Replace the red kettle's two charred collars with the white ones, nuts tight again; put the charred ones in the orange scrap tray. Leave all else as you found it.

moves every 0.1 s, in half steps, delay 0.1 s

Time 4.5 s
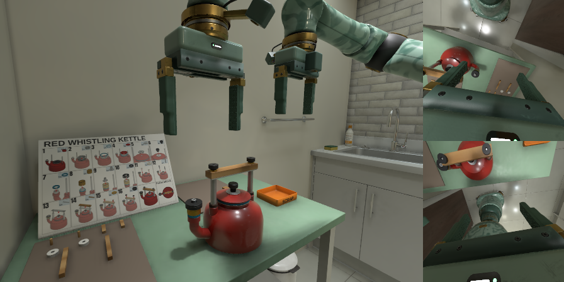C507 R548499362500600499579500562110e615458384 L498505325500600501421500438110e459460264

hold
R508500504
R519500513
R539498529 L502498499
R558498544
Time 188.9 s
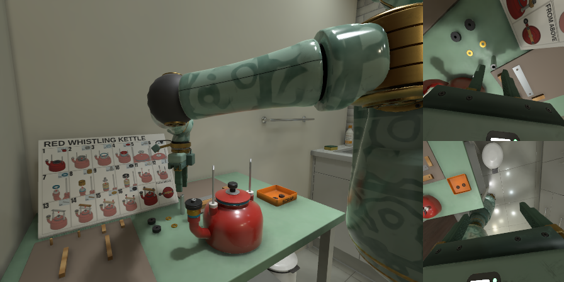C507 R625486458499600502585500553110e694435431 L474564410500600500522500598032e483493340

L500554500
L500544500
L500526500
L500512500
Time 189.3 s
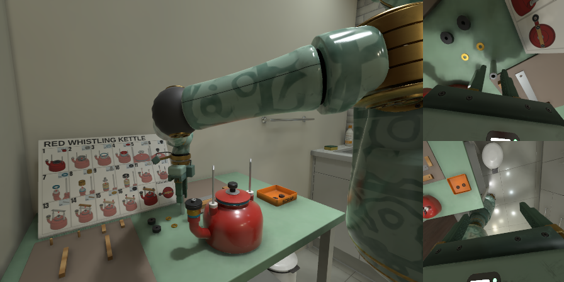C507 R625486458499600502585500553110e694435431 L474573410500600500522500598032e485498341

hold
hold
L502498499500500500496
hold
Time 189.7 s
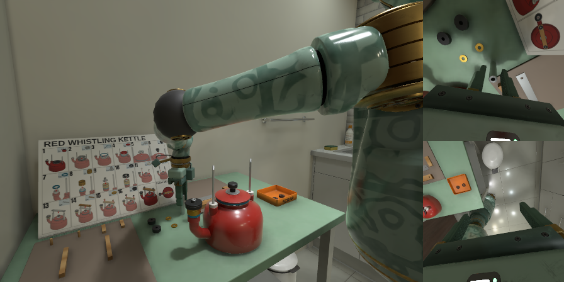C507 R625486458499600502585500553110e694435431 L474574410500600500522500598032e485498341

L499498498500500500496
hold
L500500500500500500496
hold
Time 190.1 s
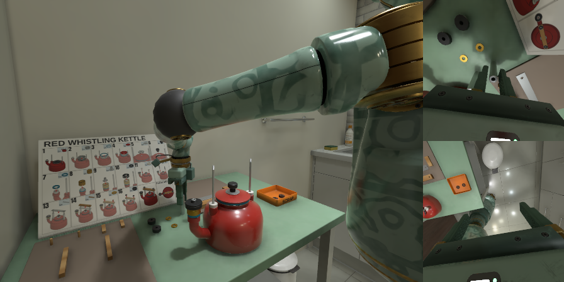C507 R625486458499600502585500553110e694435431 L474574410500600500522500598020e485498341

L502500499500500500496
hold
L499498498500500500496
hold
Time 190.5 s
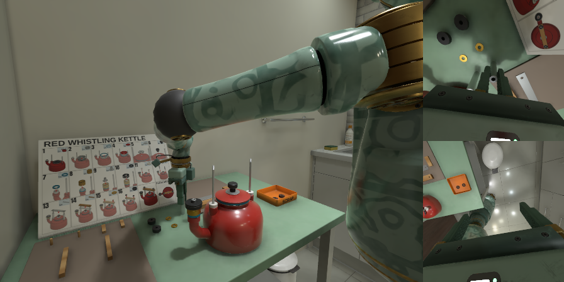C507 R625486458499600502585500553110e694435431 L474574410500600500522500598015e485498341

L500498500500500500496
hold
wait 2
L502480499
L502458499500498500500
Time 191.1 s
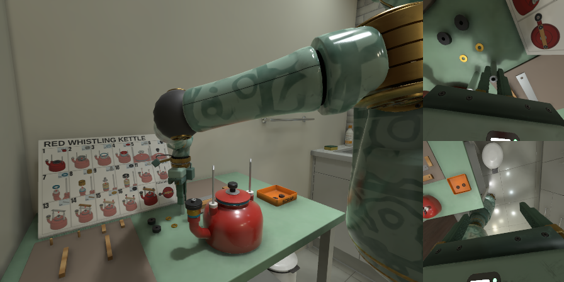C507 R625486458499600502585500553110e694435431 L474574410500600500522500598015e485497341

L507428496500494500500
L518406492498488501500
L530394488498480501500
L537392486499474498500
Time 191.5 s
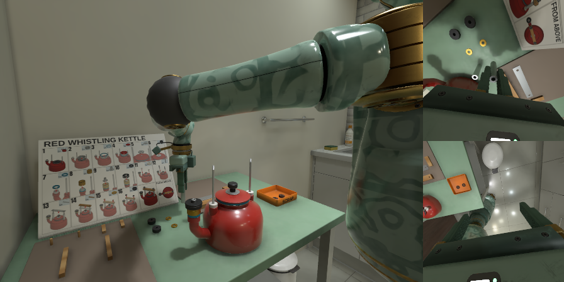C507 R625486458499600502585500553110e694435431 L476558409499600500516500599015e482489337

L541392485499472498500
L541392485497472499500
L542392486497470499500
L544394486497470499500
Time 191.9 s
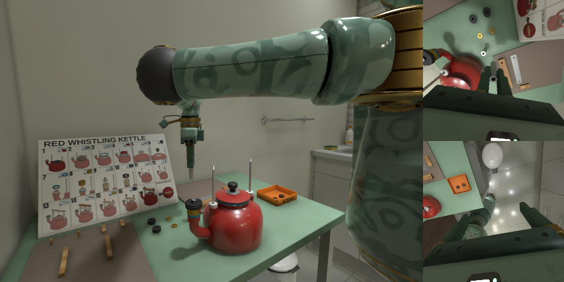C507 R625486458499600502585500553110e694435431 L483538407500600500498500600015e481481334

L551398483498470501500
L561406480500470500500
L578426475499468498500
L593446468499468498500
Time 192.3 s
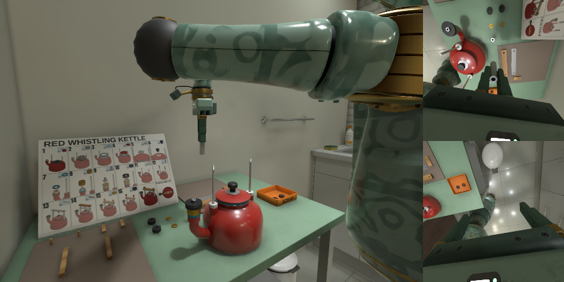C507 R625486458499600502585500553110e694435431 L496515403499600501473499596015e481470332

L602468465497470499500
L608482463497470499500
L608494465497472499500
L601502467499474498500
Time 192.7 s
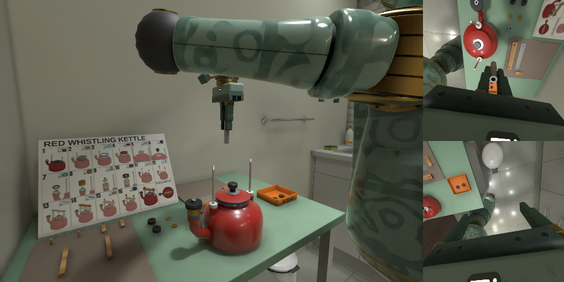C507 R625486458499600502585500553110e694435431 L517509396499600500453500588015e482470335

L572516477499480498500
L541526485499488498500
L517520493
L506508498
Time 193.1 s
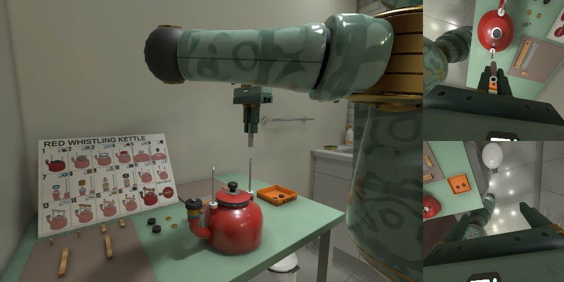C507 R625486458499600502585500553110e694435431 L530513392500600500442500582015e483474339

hold
hold
hold
hold
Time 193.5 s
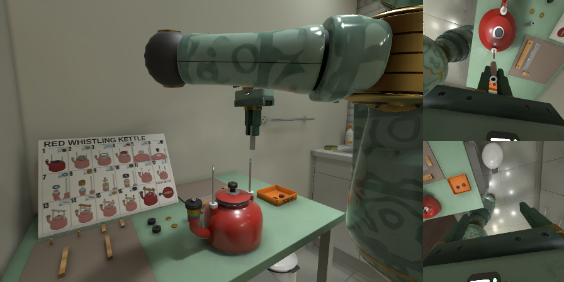C507 R625486458499600502585500553110e694435431 L530513392500600500442500582015e483474339

hold
L497506497
L496516495
L494524494
L494528494
L496524495
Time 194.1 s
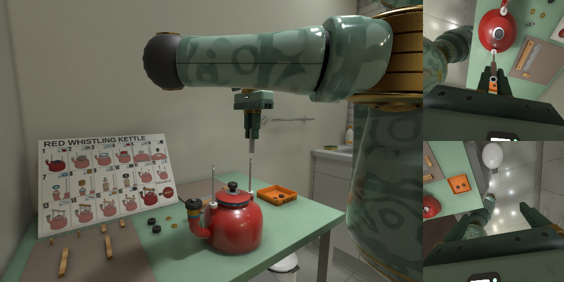C507 R625486458499600502585500553110e694435431 L529517391500600500443500582015e482477338

L499516498
L502510499
L500506500
L500504500
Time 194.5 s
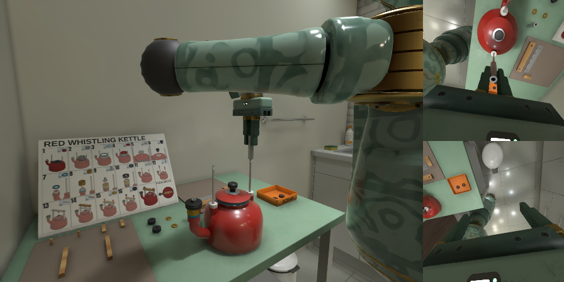C507 R625486458499600502585500553110e694435431 L529521391500600500443500582015e482478337

hold
hold
hold
L500512500
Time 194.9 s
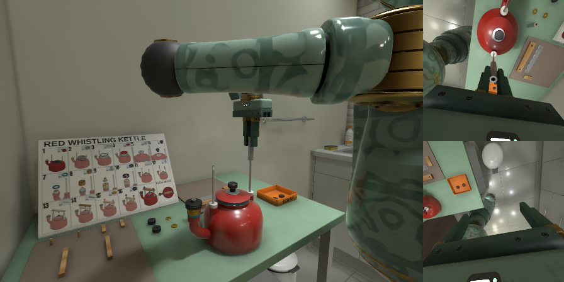C507 R625486458499600502585500553110e694435431 L529521391500600500442500582015e482479337

L499526498
L499546498
L502558499
L502566499
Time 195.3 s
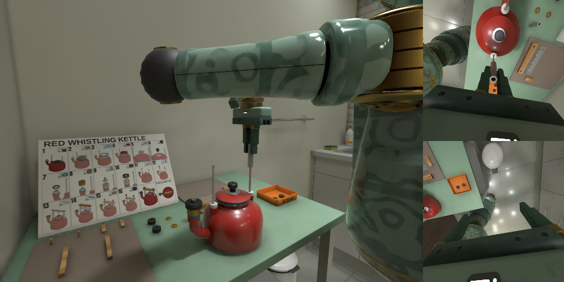C507 R625486458499600502585500553110e694435431 L529530391500600500442500582015e481484337

L502564499
L499560498
L500552500
L500536500
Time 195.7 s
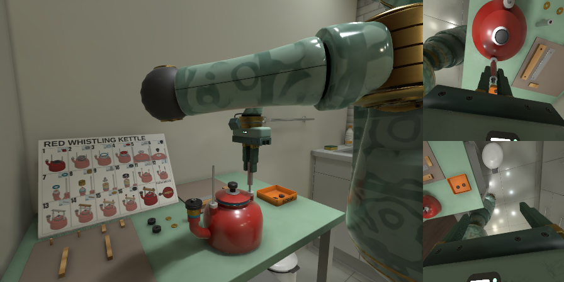C507 R625486458499600502585500553110e694435431 L529543391500600500442500582015e482491336

L502522499
L500510500
hold
hold
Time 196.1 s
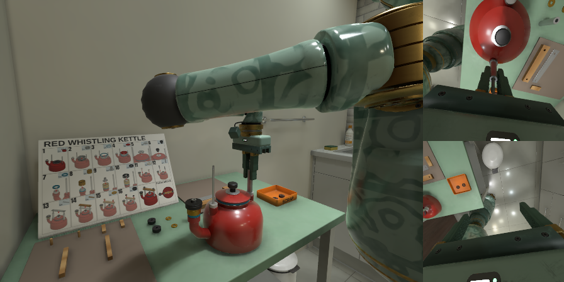C507 R625486458499600502585500553110e694435431 L529546391500600500443500582015e482493335

L502500499500500500511
hold
hold
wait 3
L499482498
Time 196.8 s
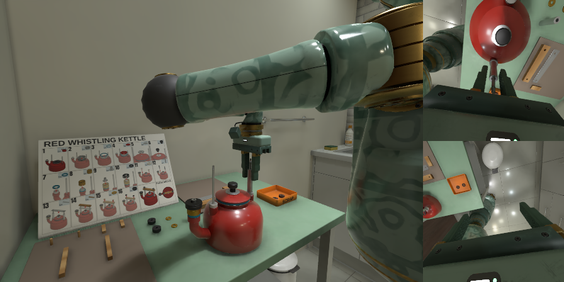C507 R625486458499600502585500553110e694435431 L529546391500600500443500582026e482493336

L499462498
L500434500
L498414501
L484406503500506500500
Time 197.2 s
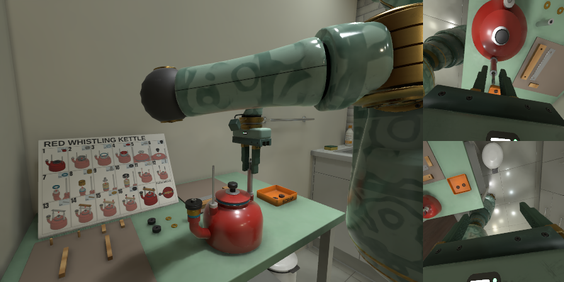C507 R625486458499600502585500553110e694435431 L529536391500600500443500582026e481486336

L464416505500512500510
L434450509500522500500
L408484513500530500500
L396504517500534500500
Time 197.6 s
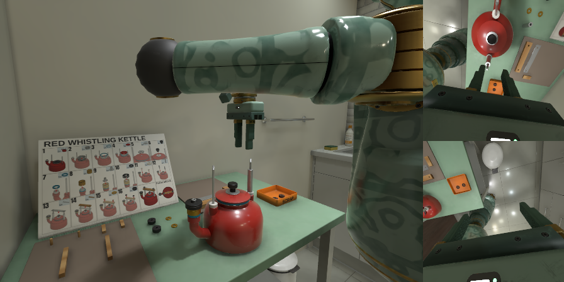C507 R625486458499600502585500553110e694435431 L521522392500600500450500587036e480479333

L394508517500536500500
L398518516500538500500
L404532514501538502500
L420556511501540502500
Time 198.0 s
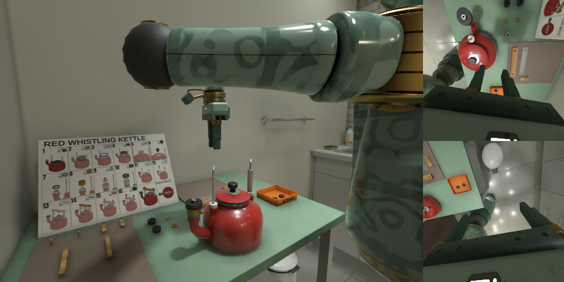C507 R625486458499600502585500553110e694435431 L497525396501600500477501597036e479477326

L436580510501540502500
L456596508501538502500
L472604505503536501500
L480604502503530501500e502534506
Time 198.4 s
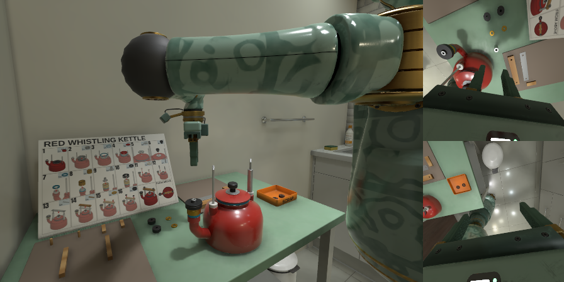C507 R625486458499600502585500553110e694435431 L485542398501600499505501600036e479484326

L484598501501524502500e504534505
L492578502501516502500
L498554501503508501500
L500528500
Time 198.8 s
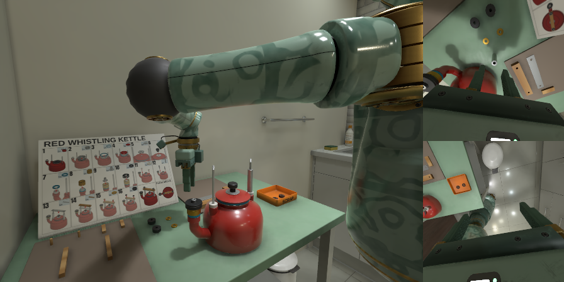C507 R625486458499600502585500553110e694435431 L482560398500600499521501598036e480490327

hold
hold
hold
hold
hold
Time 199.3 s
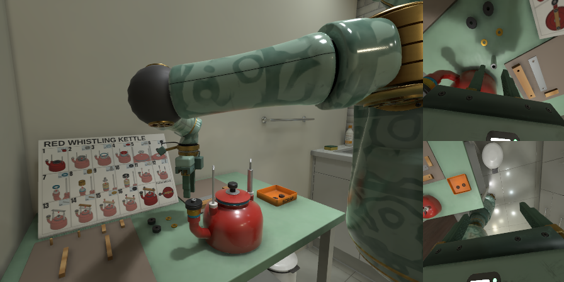C507 R625486458499600502585500553110e694435431 L482562398500600500521500598036e480491327

hold
L500512500500500500496
L500528500
L501546502
L501554502
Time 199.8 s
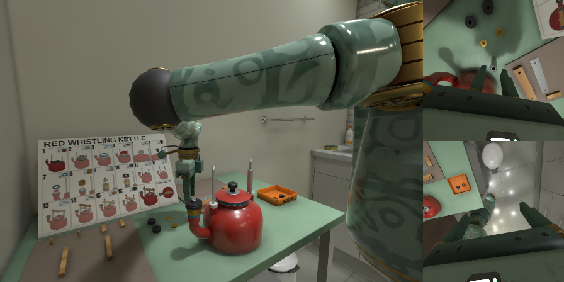C507 R625486458499600502585500553110e694435431 L482567398500600500521500598032e480494328

L502546499
L499528498
hold
L500502500
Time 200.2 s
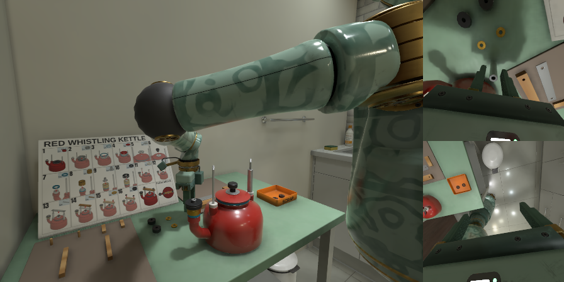C507 R625486458499600502585500553110e694435431 L482574398500600500521500598032e481497329

hold
L502500499500500500496
hold
L500498500500500500496
L500498500500500500496
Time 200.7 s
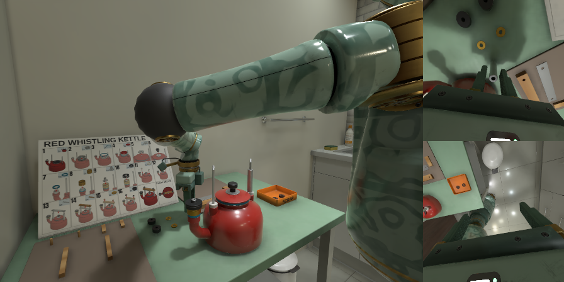C507 R625486458499600502585500553110e694435431 L482575398500600500521500598026e481497329

L500498500500500500496
L500500500500500500496
L499500498500500500496
L501500497500500500496
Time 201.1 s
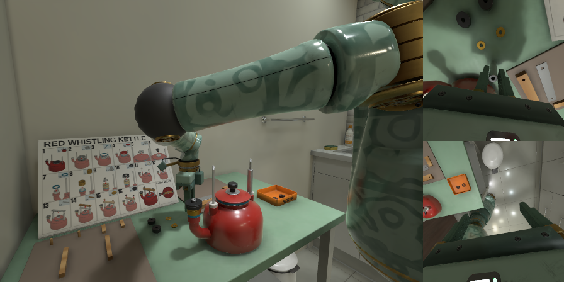C507 R625486458499600502585500553110e694435431 L482574398500600500521500598018e481497329

L502498499500500500496
L500498500500500500496
hold
L500500500500500500496
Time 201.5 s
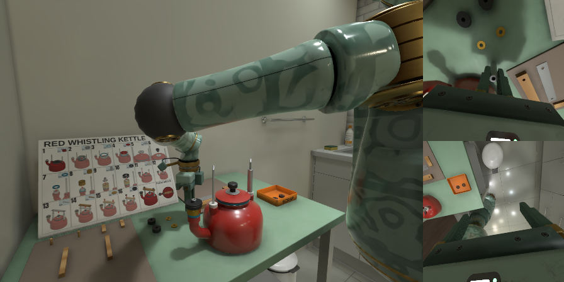C507 R625486458499600502585500553110e694435431 L482574398500600500521500598015e481497329

hold
hold
L501482497500500500505
L501460497
L501430497500496500500
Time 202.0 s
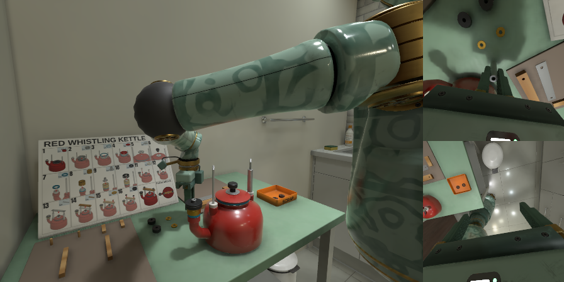C507 R625486458499600502585500553110e694435431 L482571398500600500521500598015e481495328

L504408494500488500500
L508396491500478500500
L509392489498472501500
L511390488497468499500
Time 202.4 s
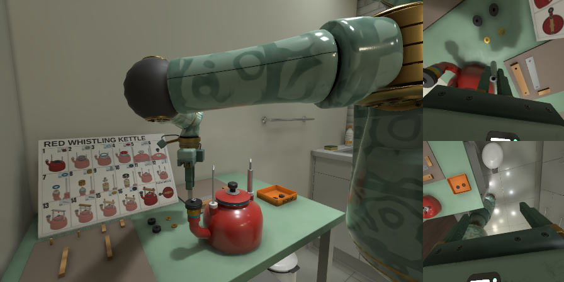C507 R625486458499600502585500553110e694435431 L483550397499600501508499600015e479487325

L510392486497466499500
L510392486499466498500
L512392486500468500500
L518394477498466501500
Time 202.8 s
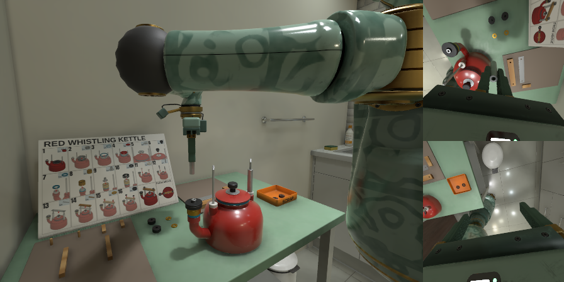C507 R625486458499600502585500553110e694435431 L485528394500600501483499599015e479478322

L528402468497464499500
L543422450497462499500
L556444432498462501500
L563470423500464500500
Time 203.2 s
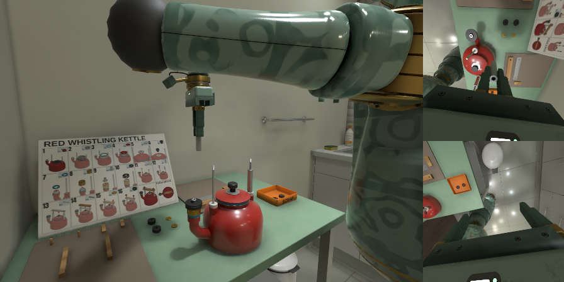C507 R625486458499600502585500553110e694435431 L493511385499600500458499591015e479472315

L561492423499468498500
L545514445497478497500
L524526471497488499500
L511520488
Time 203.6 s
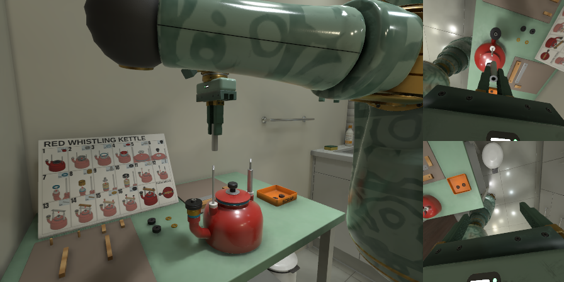C507 R625486458499600502585500553110e694435431 L503512373500600500443500582015e479474307

hold
hold
hold
hold
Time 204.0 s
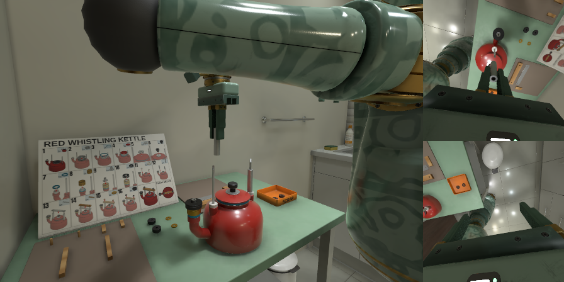C507 R625486458499600502585500553110e694435431 L503513373500600500443500582015e479475306

hold
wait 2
L495506497
L491514497
L490522495
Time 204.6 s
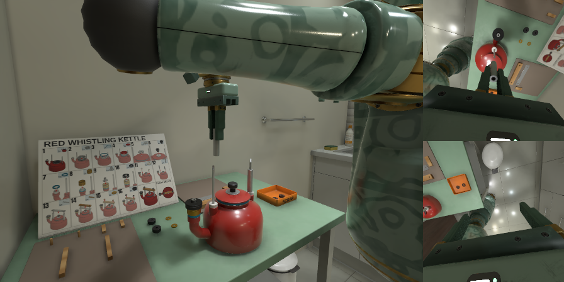C507 R625486458499600502585500553110e694435431 L502515372500600500443500582015e479475305

L490526495
L494524496
L499516496e501500496
L500510500e501496496
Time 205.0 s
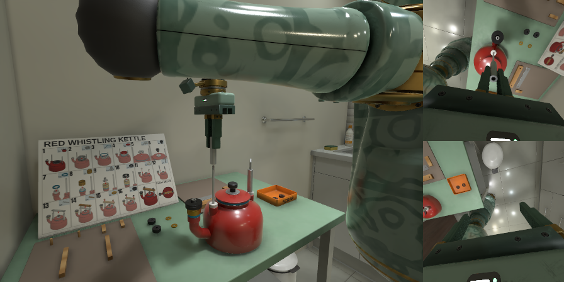C507 R625486458499600502585500553110e694435431 L501520372500600500443500582015e479477304

L500508500
hold
hold
hold
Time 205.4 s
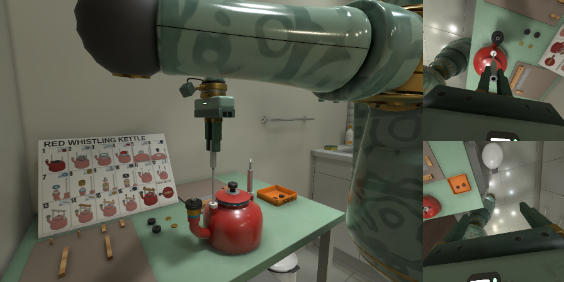C507 R625486458499600502585500553110e694435431 L501521372500600500443500582015e479477303

L500512500
L500526500
L500546500
L500564500
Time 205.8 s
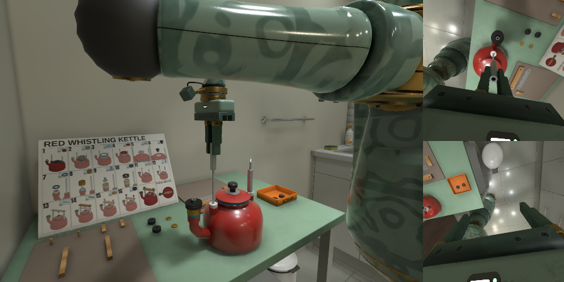C507 R625485458499600502585500553110e694435431 L501524372500600500443500582015e479478303

L500572500
L500566500
L502558499
L500550500
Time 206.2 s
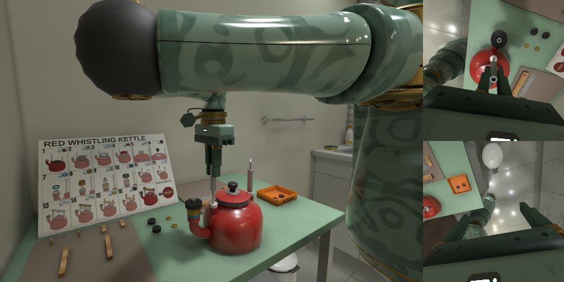C507 R625486458499600502585500553110e694435431 L501540371500600500443500582015e479484303

L500536500
L500524500
hold
hold
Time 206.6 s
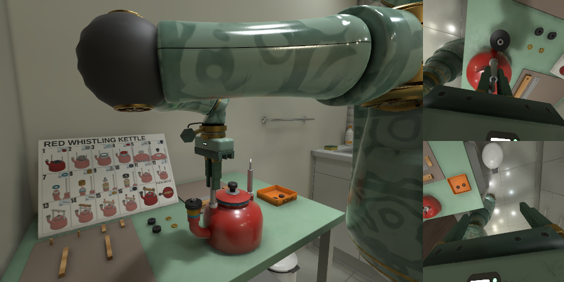C507 R625486458499600502585500553110e694435431 L501546372500600500443500582015e479486302

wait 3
L500500500
hold
L500502500
hold
L500502500
L500500500
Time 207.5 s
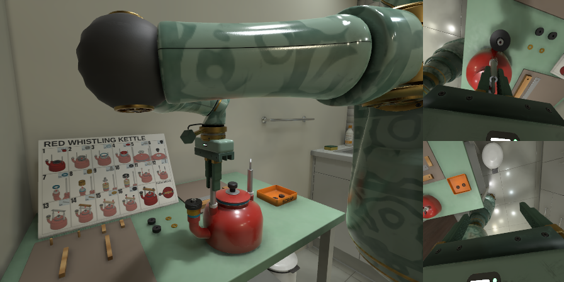C507 R625486458499600502585500553110e694435431 L501546372500600500443500582015e479486302

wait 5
L500500500500500500511
hold
hold
L502498499
hold
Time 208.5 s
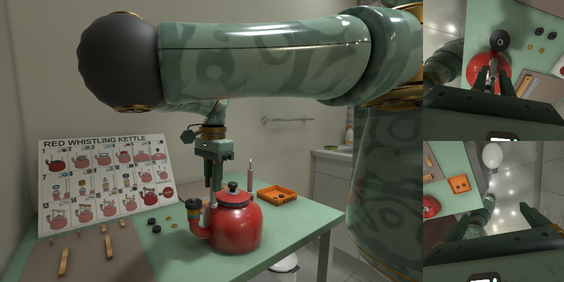C507 R625486458499600502585500553110e694435431 L501546372500600500443500582026e479486303

hold
L500496500
L500482500
L500460500
L501430497
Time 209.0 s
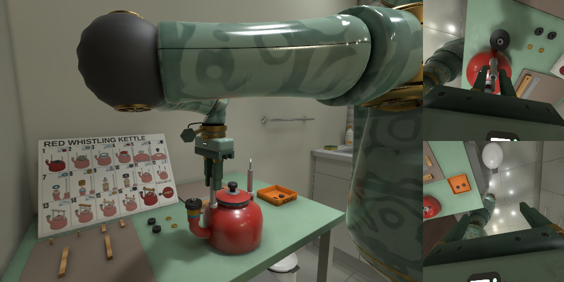C507 R625486458499600502585500553110e694435431 L501544372500600500443500582026e479485302

L501406502
L499406523
L499422549499500498518
L497456581499502498500
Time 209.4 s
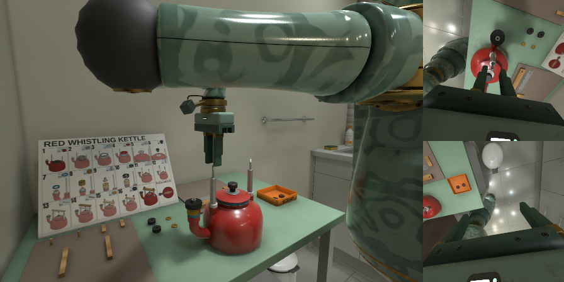C507 R625485458499600502585500553110e694435431 L501526375500600500443500582026e479479308

L495488602
L496508613
L496518613501502502500
L496534606
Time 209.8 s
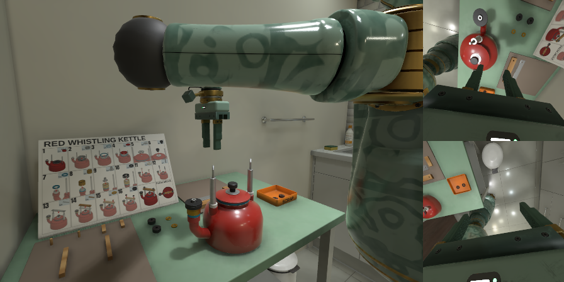C507 R625486458499600502585500553110e694435431 L500523396501600499444501583044e480478330

L497552600
L495570588503502501500
L495584577
L497592570
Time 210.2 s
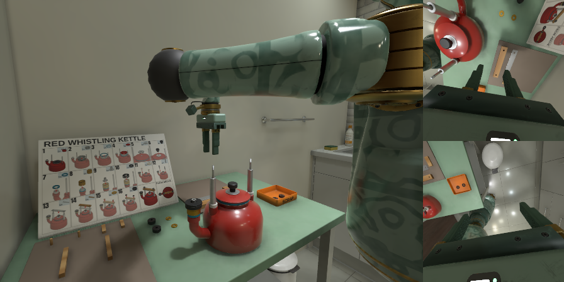C507 R625486458499600502585500553110e694435431 L499535416501600499445501584044e485484347

L497594568503502501500
L497594568
L496594566
L499596561
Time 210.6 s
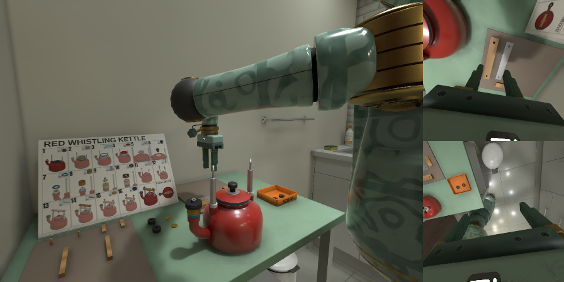C507 R625486458499600502585500553110e694435431 L498554430501600499446501584044e494494360

L498594553503502501500
L498578534
L499556515
L499530504
